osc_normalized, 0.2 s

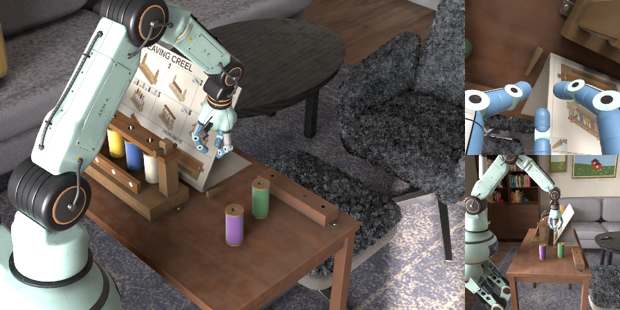R 485 109 159, 1 17 -99, 8 98 17, 28, tips 0 -22 147, 19 11 146, -19 11 147. Base. Camera -518 -1058 1229, 55 60 -58, 74 -68 0

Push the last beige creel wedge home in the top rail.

[0.003, -0.001, -0.282, 0.027, 0.002, -0.036, 0.61, 0.000, 0.000, 0.000, 0.000, 0.000, 0.000, 0.000, 0.000, 0.000, 0.000, 0.000, 0.000]
